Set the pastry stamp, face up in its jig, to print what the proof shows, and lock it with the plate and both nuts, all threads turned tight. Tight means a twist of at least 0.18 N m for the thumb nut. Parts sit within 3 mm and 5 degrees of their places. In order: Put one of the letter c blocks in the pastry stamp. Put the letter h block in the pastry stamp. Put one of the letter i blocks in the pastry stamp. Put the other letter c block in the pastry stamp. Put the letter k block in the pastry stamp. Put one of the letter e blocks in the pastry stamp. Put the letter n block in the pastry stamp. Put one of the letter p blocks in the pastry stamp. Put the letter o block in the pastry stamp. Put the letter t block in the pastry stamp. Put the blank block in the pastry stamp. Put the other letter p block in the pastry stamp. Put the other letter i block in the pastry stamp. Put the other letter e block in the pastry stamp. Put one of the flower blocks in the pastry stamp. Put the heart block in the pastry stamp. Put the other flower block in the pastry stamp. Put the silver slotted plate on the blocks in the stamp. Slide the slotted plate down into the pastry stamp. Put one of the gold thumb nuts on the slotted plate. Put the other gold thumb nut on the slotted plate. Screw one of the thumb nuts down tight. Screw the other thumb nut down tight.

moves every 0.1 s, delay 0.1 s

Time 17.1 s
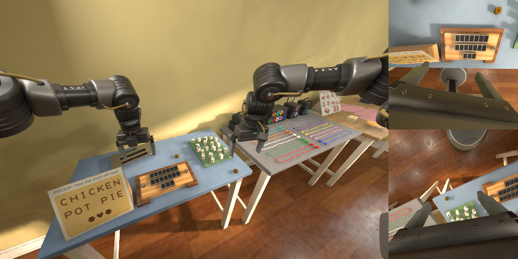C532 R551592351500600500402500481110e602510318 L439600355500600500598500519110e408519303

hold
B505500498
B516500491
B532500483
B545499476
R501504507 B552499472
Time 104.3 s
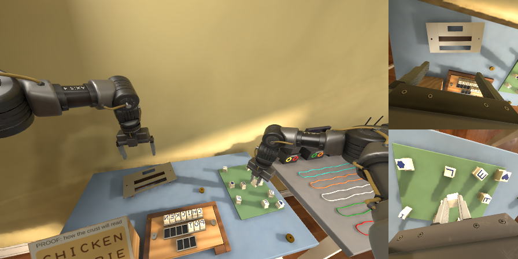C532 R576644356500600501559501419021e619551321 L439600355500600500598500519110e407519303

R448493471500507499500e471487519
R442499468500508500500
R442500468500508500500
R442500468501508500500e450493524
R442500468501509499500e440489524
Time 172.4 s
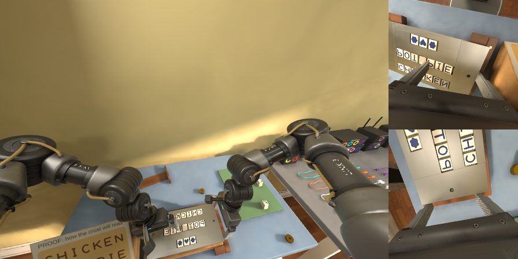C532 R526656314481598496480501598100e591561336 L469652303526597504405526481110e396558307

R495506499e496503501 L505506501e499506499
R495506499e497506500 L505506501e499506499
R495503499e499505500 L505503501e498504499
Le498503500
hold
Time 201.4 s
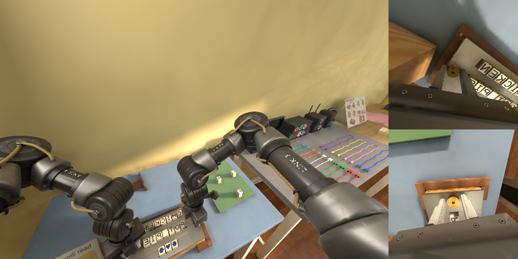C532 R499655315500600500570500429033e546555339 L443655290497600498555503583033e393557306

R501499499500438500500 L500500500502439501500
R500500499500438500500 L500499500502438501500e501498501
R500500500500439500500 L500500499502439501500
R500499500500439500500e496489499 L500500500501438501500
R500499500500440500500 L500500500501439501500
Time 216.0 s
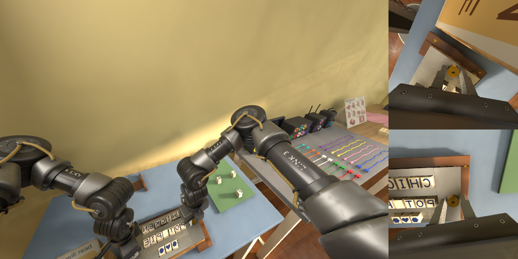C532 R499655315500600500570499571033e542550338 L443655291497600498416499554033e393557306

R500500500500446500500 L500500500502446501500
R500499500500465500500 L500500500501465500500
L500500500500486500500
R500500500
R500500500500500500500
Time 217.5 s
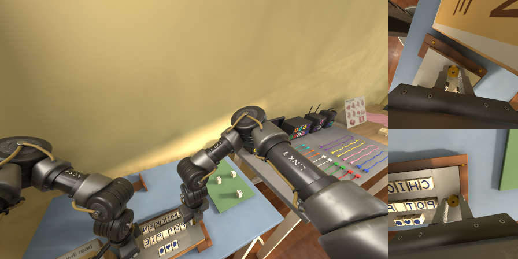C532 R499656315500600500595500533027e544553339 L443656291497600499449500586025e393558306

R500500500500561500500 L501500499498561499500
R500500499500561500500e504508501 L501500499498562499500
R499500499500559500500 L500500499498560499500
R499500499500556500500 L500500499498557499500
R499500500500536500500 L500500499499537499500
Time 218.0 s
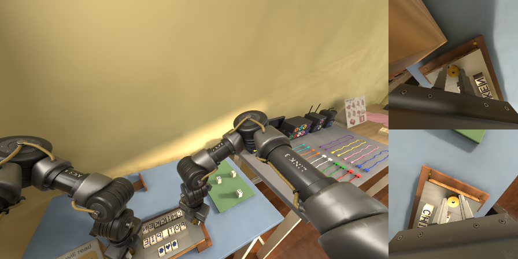C532 R499655315500600500576500435028e546557339 L443655291497600499548502588027e393558306

R499500501500516500500
L499500499499504500500
R499500500
hold
R499500500500503500500 L499500500499503500500
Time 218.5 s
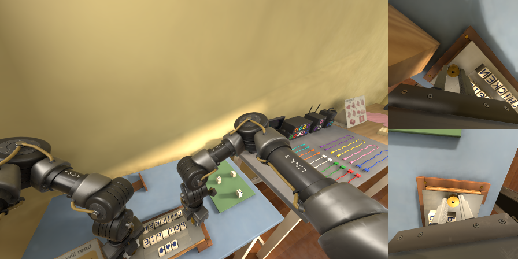C532 R499655315500600500567499425027e546557339 L443655290498600499559502581027e393558305

R499500500500519500500e499500501 L499500500499519500500e502497502
R499500500500536500500 L500500500499536500500
R500500501500545500500 L500500499498546500500
R500500501500543500500 L500500499498544500500
R500500501500531500500 L500500500499530500500
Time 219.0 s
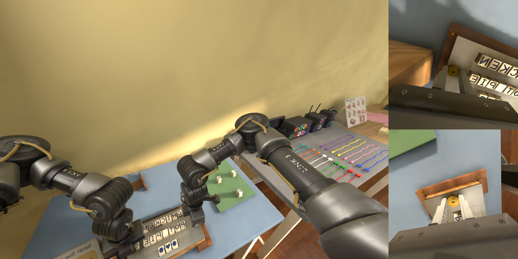C532 R499654315500600499517499402027e547558339 L443654290497600499593503537027e393557305

hold
hold
hold
R500500501501501500523 L500500500500502500523
hold
hold
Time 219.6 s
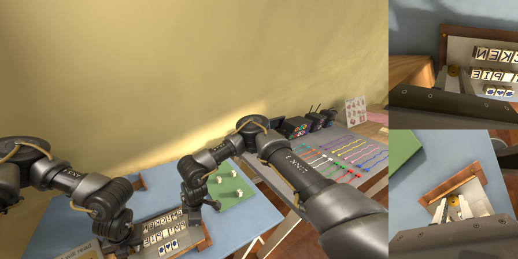C532 R499654315500600500506500400027e547559339 L443654290498600499596503526038e393557306

R500500500
hold
hold
hold
hold
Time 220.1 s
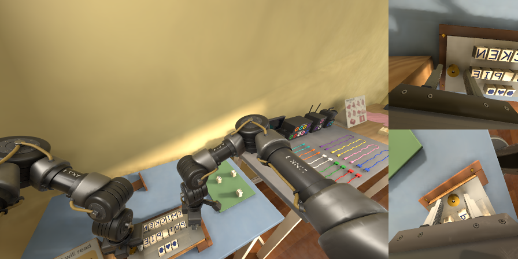C532 R499654315500600500506500400050e547559339 L443654290497600499597503525050e393557306

R500495500 L500495500
R500487500 L500486500
R501477499e501476500 L499476501500499500500
R503471497e501465499 L498470504500498500500
R506465495e502460497 L497465508500497500500
R508462493e508463497 L495462511500496499500
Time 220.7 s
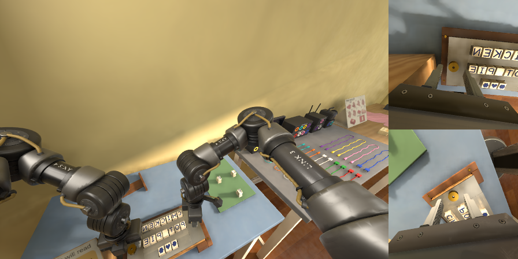C532 R500644314500600500506500400050e548546339 L442644292498600499596503527050e391545304

R510460491e513465497 L495460514501495499500
R511460490e513466495 L494460515501495499500
R510464492e513469495 L495465514500496499500
R507472494e510476495 L496473511500496499500
R504483497e505485496 L497483506
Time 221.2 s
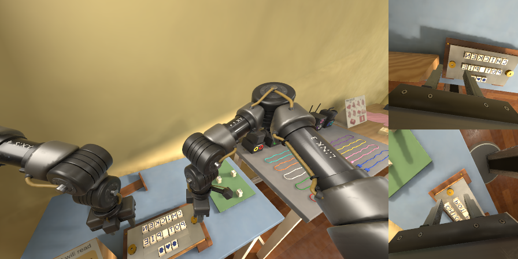C532 R504625310500600501506501400050e554530336 L439625299500600500594500535050e384529296

R502493499 L499492503
hold
hold
R500500500
hold
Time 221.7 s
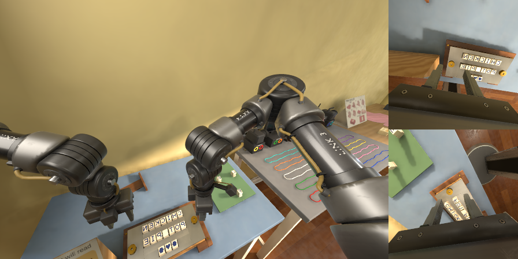C532 R505622310500600500506500400050e554528335 L439621300500600500593500536050e384527295

hold
hold
hold
hold
hold
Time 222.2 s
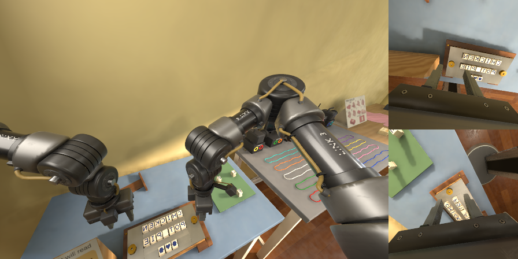C532 R505622310500600500506500400050e554528336 L439621300500600500593500536050e384527295

hold
hold
hold
hold
hold
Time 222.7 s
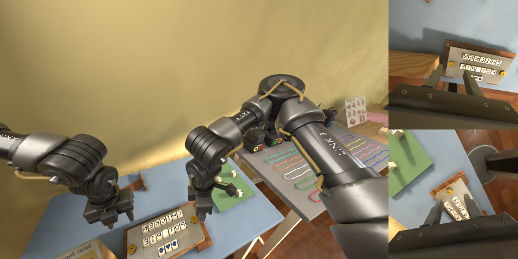C532 R505622310500600500506500400050e554528336 L439621300500600500593500536050e384527295

done
